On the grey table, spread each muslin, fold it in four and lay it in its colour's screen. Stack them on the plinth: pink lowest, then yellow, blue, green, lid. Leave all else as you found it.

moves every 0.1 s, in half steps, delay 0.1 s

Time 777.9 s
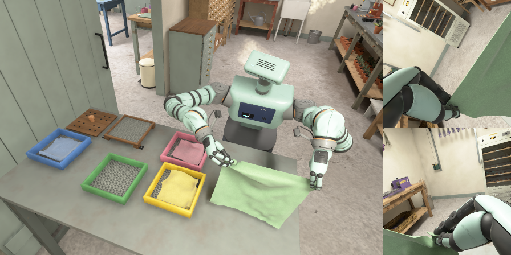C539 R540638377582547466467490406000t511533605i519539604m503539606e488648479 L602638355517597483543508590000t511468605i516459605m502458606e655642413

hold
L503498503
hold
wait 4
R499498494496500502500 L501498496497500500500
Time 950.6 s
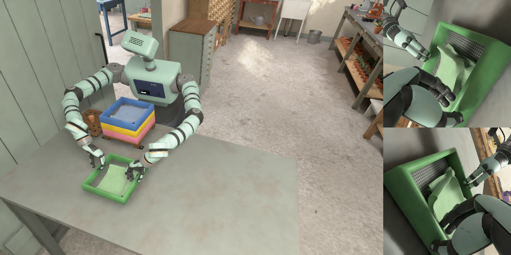C539 R402702422489594467595500467020t513523605i518556605m503556605e355659509 L449702406488594468594500466018t512476605i518446605m503445605e514662472

R500516503 L501516506
R499516504 L501516506
R499510504 L500510503
R500506503 L500504503
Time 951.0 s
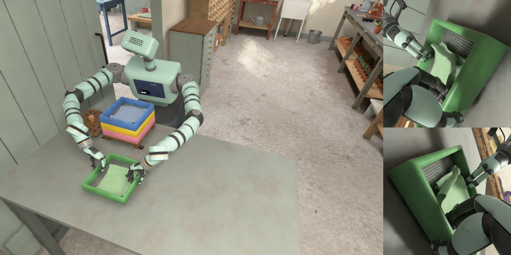C539 R402706423489594467595500467020t513523605i518556605m503556605e355661509 L450706406488594468594500466018t512476605i518446605m503445605e514664472

L501500506501498498500
hold
L499496504500500500500
hold
hold
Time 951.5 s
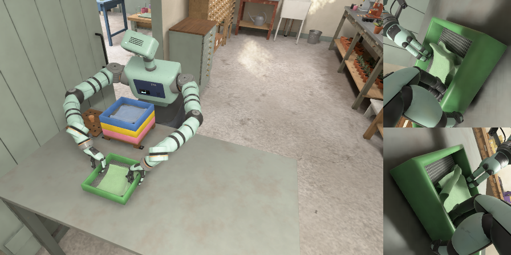C539 R402707422489594467595500467020t513523605i518556605m503556605e355661509 L450706406489594468594500467018t512476605i518446605m503445605e514664472

Rt500503500i500497500m500497500 Lt500496500i500502500m500503500
Rt500505500i500495500m500495500 Lt500494500i500504500m500505500
Rt500505500i500494500m500495500 Li500504500
Rt500505500i500494500m500495500 Lt500494500i500505500m500505500
Rt500505500i500497500m500499500 Lt500500499i500505500m500501500
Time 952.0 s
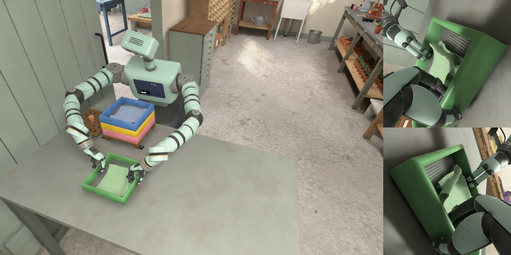C539 R402707422489594467595500467012t513527605i518552606m503552606e355661509 L450706406489594468594500467010t512472605i518449605m503449605e514664472

Rt500505500i500500499 Lt501494498i500503499m500502499
Rt500505498i499494498m500497498 Lt502483494i499510496m500506497
Rt501514494i499487495m500493497 Lt503474489i499515493m500509496
Rt502522490i499481493m501490496 Lt504472487i499517492m501510495
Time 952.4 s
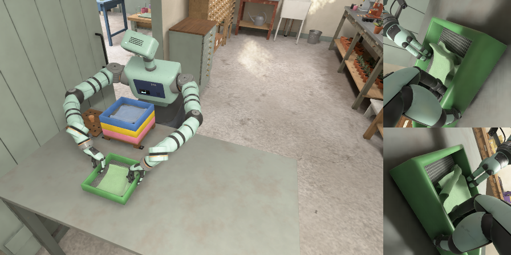C539 R402707422489594467595500467008t513530604i518550605m503551605e355661509 L449706406489594468594500467007t512470604i517451605m503450605e513664472

Rt503525488i499481492m501490496 L502496504m501510496
hold
R501496506502500501500
hold
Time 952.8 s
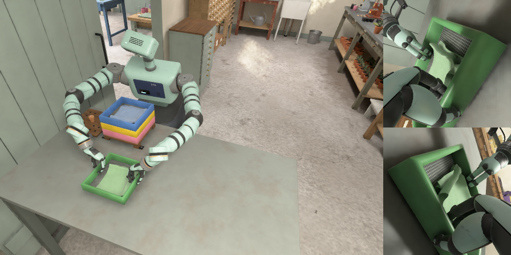C539 R402707422489594467594500467006t514530604i520549605m504549605e355661509 L449706406489594468594500467006t513469604i518451605m504450605e514664472

R499496504500500500500
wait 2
R500494503 L500492503
R500490503 L500490503
R500484503 L500484503
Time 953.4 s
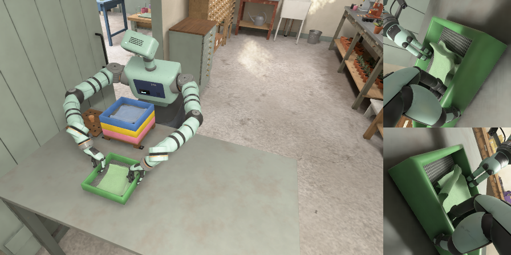C539 R403706422489594468594500467006t514530604i520549605m504549605e356661509 L450706406489594468594500467006t513469604i518451605m504450605e513664472

R499480504 L501480506
R501480506 L501480506
R501480506 L501480506497500500500
R500482503 L499480504
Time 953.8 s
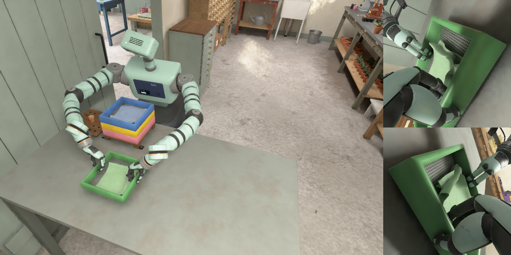C539 R402704423489594468594500467006t514530604i520549605m504549605e355660509 L449703406489594468594500467006t513469604i518451605m504450605e514662472

R500482503 L500482503
R502484504 L500484503
R502488504 L499488504
L499492504
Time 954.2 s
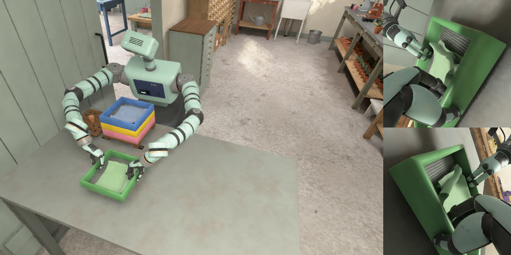C539 R403701422489594468594500467006t514530604i520549605m504549605e355658509 L449700406489594467594500467006t513469604i518451605m504450605e514661472

hold
hold
R501484506e498504493 L501482506e498506493
R501470506 L501470508e501500493
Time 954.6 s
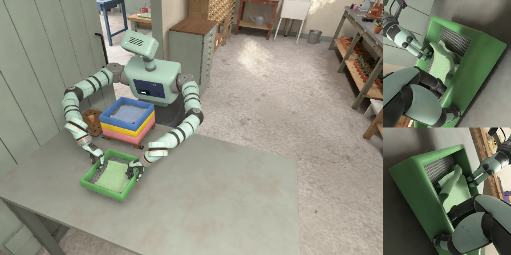C539 R403699423489594468594500467006t514530604i520549605m504549605e355658509 L449699406489594467594500467006t513469604i518451605m504450605e515661472

R501458506 L501460508e497488497
R501444508 L501446508499500502500e494476501
R503446513499500502500 L503446513
R502446510 L501446511
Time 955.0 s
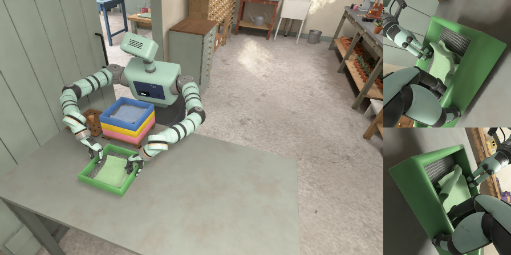C539 R403691423488594468594500467006t514530604i520549605m504549605e354654509 L450691407488594467594500467006t513469604i518451605m504450605e516658471

R499446507 L501448508
R498448509 L500450510
R500448513 L500450516499498502500
R501450521t503525488i496482491 L501448521
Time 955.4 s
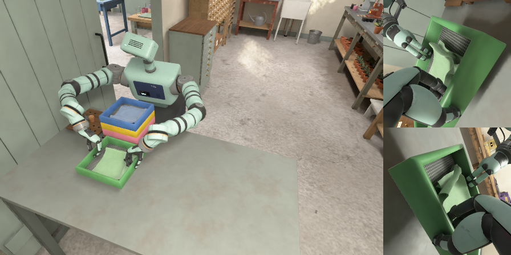C539 R403679425488594467594501467006t514530604i520548605m504549605e354647510 L450679409488594467594500467006t513469604i518451605m504450605e517652472

R501448524499498502500 L502448523
R501450521 L500450523
R499450520 L501450521
R499450520 L501450521
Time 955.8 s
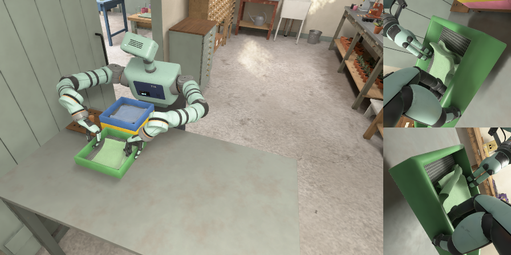C539 R403670429488593467595501468006t514530604i520548605m504549605e352643512 L450670413488593466595501468006t513469604i518451605m504450606e519648473

R501450521 L500450523e495472503
R500452523 L501452521
R500460518 L500458518
R498474512 L500472513
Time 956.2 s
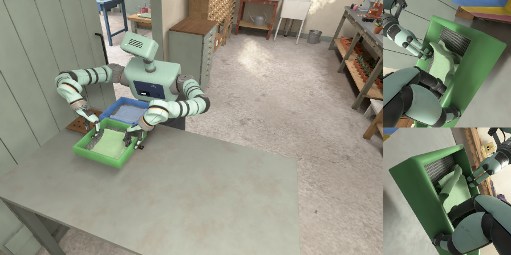C539 R403660433488593467595501468006t514530604i520548605m504549605e352638514 L450660417488593466595501468006t513469604i518451605m504450606e520642474

R499484507
L500494503
R500496503
hold
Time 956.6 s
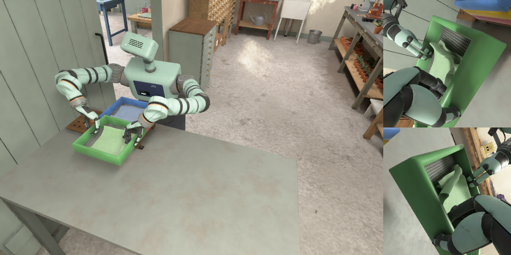C539 R403658433488594467595501468006t514530604i520548605m504549605e352636514 L450657417488593467595501468006t513469604i518451605m504450606e520641474

L501496506
hold
hold
B495504496
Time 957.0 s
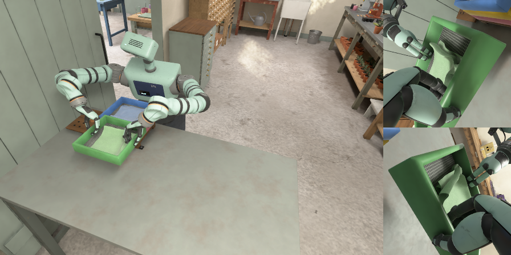C539 R403657433488594467595501468006t514530604i520548605m504549605e352636514 L450657417488593466595501468006t513469604i518451605m504450606e520641474

B486512488
B476521480
B468529473
B461535467
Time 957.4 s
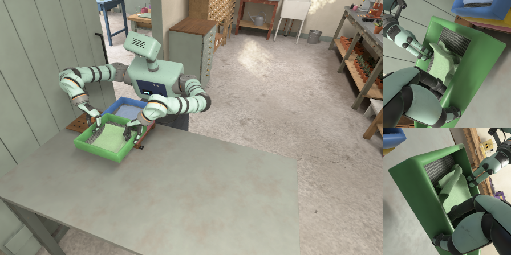C539 R404657444486594468593501462006t514530604i520548605m504549605e358636528 L450657425486593467593500462006t513469604i518451605m504450606e525641478

B457539463
B455541461
B455541461
B457539464
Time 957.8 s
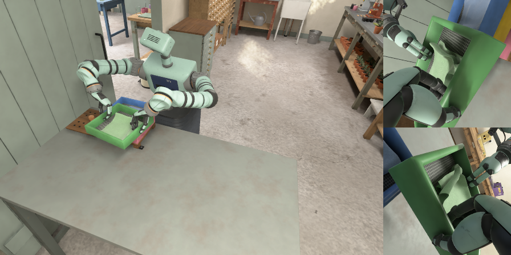C539 R410657465482594469588501452006t514530604i520548605m504549605e373636553 L454657441482593469588501452006t513469604i518451605m504450606e533641485

B461535467
B467529472
B476521480
B486513488
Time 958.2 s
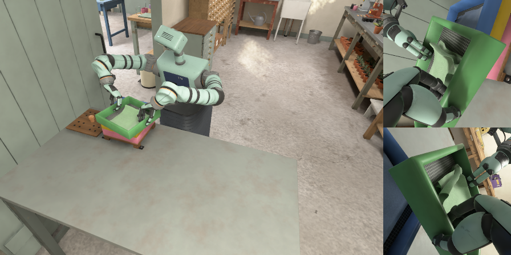C539 R416657479479593471584501445006t514530604i520548605m504549605e385636568 L458657452479593471583501445006t513469604i518451605m504450606e538641489

hold
hold
hold
hold
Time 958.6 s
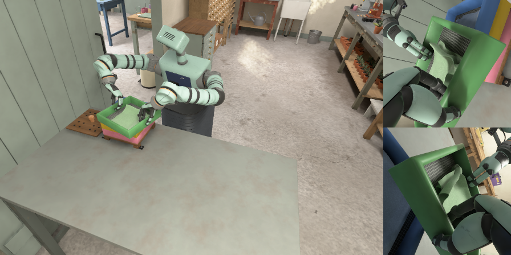C539 R416658480480594472583501444006t514530604i520548605m504549605e388637572 L457658453480594471583501444006t513469604i518451605m504450606e540641489

hold
hold
hold
hold
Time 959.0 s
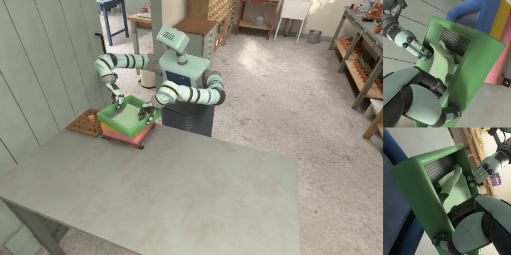C539 R417657481479594471583501444006t514530604i520548605m504549605e388636572 L458657453479593471583501444006t513469604i518451605m504450606e540641489

hold
hold
hold
R497496513500498500500 L499496517500498500500
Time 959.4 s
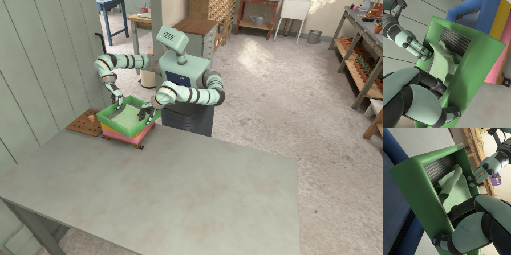C539 R416657481479594471583501444006t514530604i520548605m504549605e388636573 L457657453479593471583501444006t513469604i518451605m504450606e540641489

R490498522500494500500 L495498532500494500500
R484498533500490500500 L491498546500490500500
R480500540500490500500 L487498557500490500500
R478500544500488500500 L486498561500490500500
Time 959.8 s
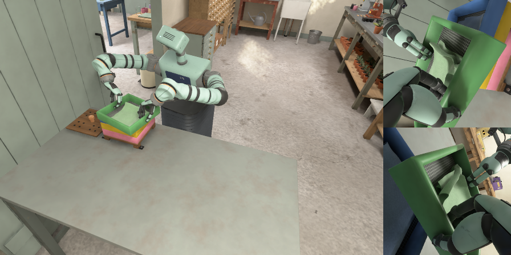C539 R414658486481593470586501448006t514530604i520548605m504549605e385637576 L456658460481593470586501448006t513469604i518451605m504450606e544641489

R479498542500488500500 L486498561500488500500
R479500542500488500500 L485500560500488500500
R479500542500488500500 L485500560500490500500
R477500541500488500500t503526487i497483492m500493497 L486498561500490500500
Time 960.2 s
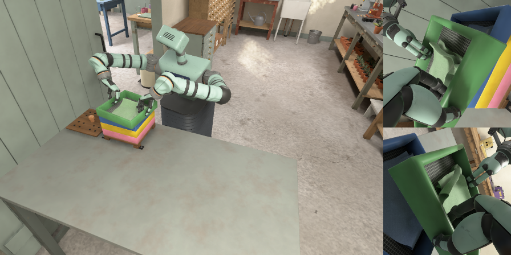C539 R408659496483593468590501457006t514529604i520548605m504549605e378640585 L452659475484593467590500457006t513469604i518451605m504450605e548638490

R480498540501488498500 L488498560500488500500
R480498540501488498500 L488498560502488501500
R480500540500488500500 L487498557502490501500
R485500531500492500500 L491500546500492500500
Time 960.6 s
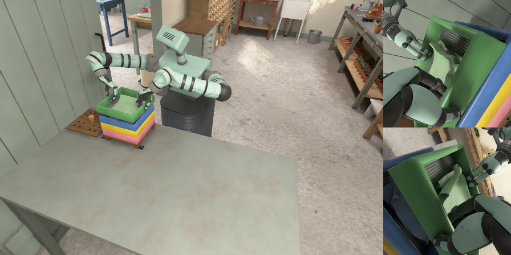C539 R404659503487593466593500464006t514530604i519548605m504549605e375641590 L450659486487593466593501464006t513469604i518451605m504450605e548636491

R490498522502494501500 L495498532
R496496512 L497496516500498500500e493492502
L502496504
hold
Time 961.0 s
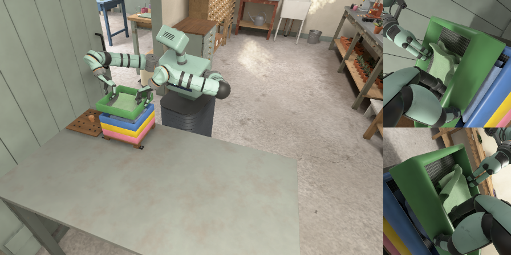C539 R401659507487593466595501468006t514530604i519548605m504549605e373642594 L448659491488593466595500468006t513469604i518451605m504450606e546633492

hold
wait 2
R503502503 L503502503
R503508503 L503508503
R503514503 L502512501
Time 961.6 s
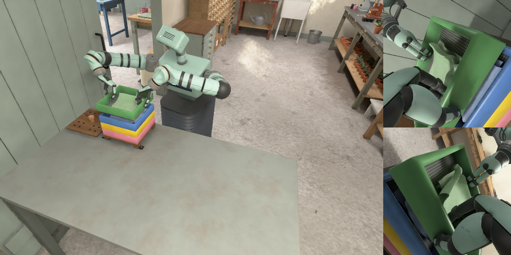C539 R401660507487593466595501468006t514530604i519548605m504549605e373643595 L448660491488593466595500467006t513469604i518451605m504450606e547633492

R500516503 L502516501
R500514503 L502514501
R503508503 L502508501
R503502503
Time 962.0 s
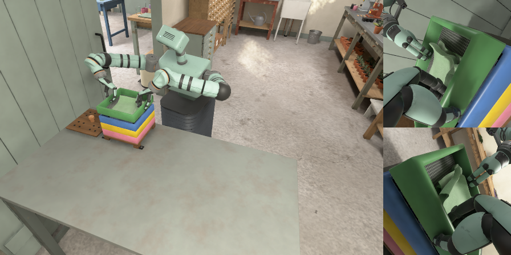C539 R401664507487593466595501468006t514530604i519549605m504549605e373644595 L448664491488593466595500467006t513469604i518451605m504450606e547635491

hold
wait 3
L503496503
R504496501
hold
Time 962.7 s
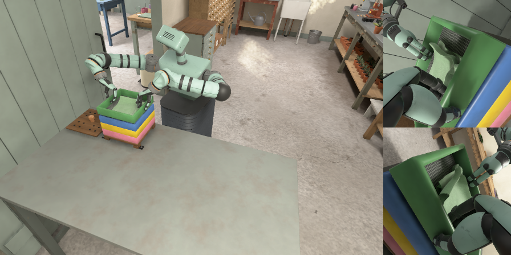C539 R402665507487593466595501468006t514530604i519548605m504549605e373645595 L448665491488593466595500467006t513469604i518451605m504450606e547635491

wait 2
R503498503 L502498501
R502500504 L502500501
R502500504 L502502504
R502502501e501498498 L502502504
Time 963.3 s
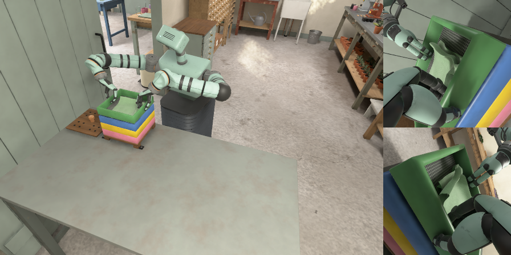C539 R402665507487593466595501468006t514530604i519548605m504549605e372645595 L448665491488593466595500467006t513469604i518451605m504450606e547636491

R502502501 L500502503
R502502504 L502502501
R503502503 L503502503
R502502501 L503502503
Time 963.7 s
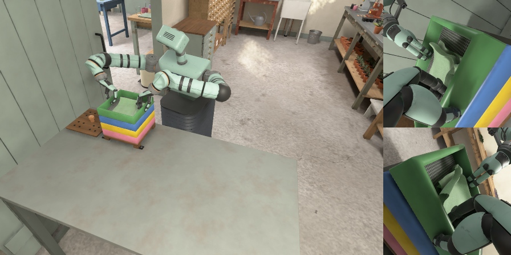C539 R402667507487593466595501468006t514530604i519548605m504549605e372645596 L448667491488593466595500467006t513469604i518451605m504450606e547636491

R502502501 L502502501
R502502501 L502502501
R503500503 L502502501
R503500503
